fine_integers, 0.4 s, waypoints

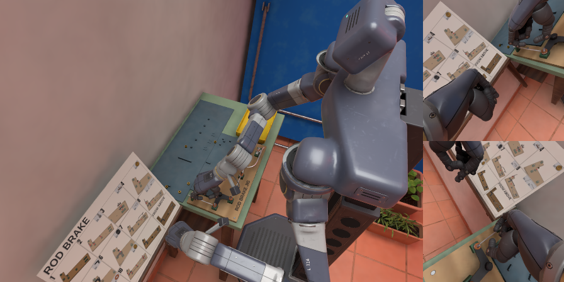R 370 157 46, -1 4 -100, 86 51 1, 9, tips 17 30 106, 18 64 107, 6 44 74, -10 40 66, -21 39 59. L 361 338 66, -1 0 -100, -90 43 1, 0, tips 21 -44 80, 18 -47 124, 6 -44 74, -10 -40 66, -22 -39 60. Base. Camera 138 635 1005, 26 -59 -76, -92 -39 0
37021,15722,4609,-15429,-27026,-510,889,1727,2996,10612,1762,6405,10749,630,4366,7384,-973,3991,6569,-2144,3874,5908,36137,33832,6595,16732,-26547,-60,0,2099,-4433,8019,1767,-4700,12430,578,-4356,7428,-988,-4020,6625,-2222,-3853,5967,0,0,0

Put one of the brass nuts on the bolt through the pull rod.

49282,14821,3107,-14472,-26804,-1248,763,1725,3042,10543,1781,6376,10733,626,4393,7381,-970,4044,6674,-2116,3860,5937,36173,33838,6572,16730,-26542,-67,0,2088,-4407,8039,1756,-4765,12478,577,-4354,7417,-990,-4020,6615,-2193,-3853,5991,1,-1,0
